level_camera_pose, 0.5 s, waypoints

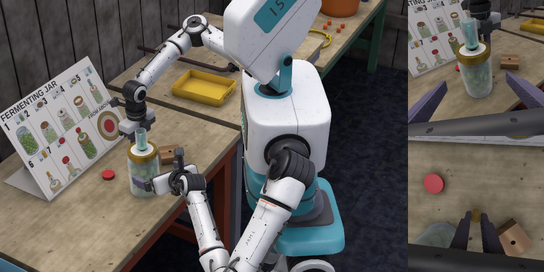R -233 1285 1660, 0 100 0, 59 0 80, 21. L -162 1193 1462, -45 46 77, 86 0 50, 128. Base. Camera 2129, -1 59 81, 100 1 0
R442821665500600500559500580021 L460798616455546577586500550128 B500500500

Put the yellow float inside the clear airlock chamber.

R443776658500600500559500580016
